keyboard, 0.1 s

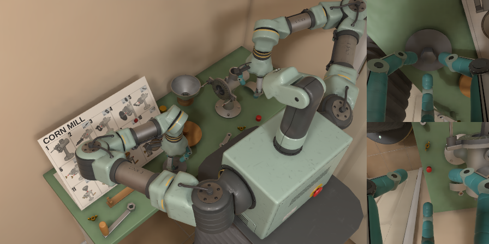R 254 988 935, 0 100 0, -1 0 100, 68, tips 0 -42 146, 37 21 146, -36 21 147. L -30 1174 742, 0 100 0, -68 0 74, 37, tips 0 27 146, 23 -13 146, -22 -13 146. Base. Camera 1227, 0 79 62, 100 0 0

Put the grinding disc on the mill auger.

R> x1 L> a1 f7 x1
